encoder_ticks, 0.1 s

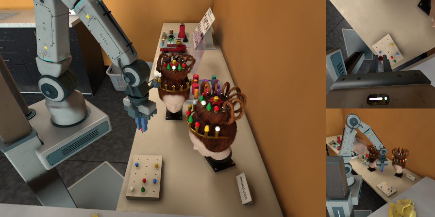R joints 59 12 -11 133 3 36 -80, 183 -327 149, -1 -1 -100, 14 -99 0, 13. Torso joints 518. Base. Camera -176 -779 674, 57 55 -61, 68 -74 -2
2720,2179,1923,3556,2082,2458,1134,13,518,0,0,2048

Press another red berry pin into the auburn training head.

2664,2130,1946,3513,2067,2549,1196,0,518,0,0,2048
